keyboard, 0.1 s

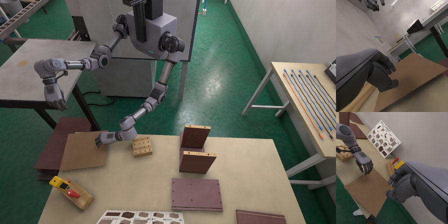R -563 760 613, 1 100 -3, 34 -3 -94, 16, tips 15 31 124, 22 63 125, 5 62 125, -11 40 66, -27 37 60. L -395 1006 519, -53 85 -6, 84 53 8, 24, tips 15 -28 124, 22 -66 126, 5 -66 125, -13 -67 121, -32 -67 109. Base. Camera 1855, 3 79 61, 100 -3 0

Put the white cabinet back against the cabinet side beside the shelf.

L> d4 f11 s1 q1 j1
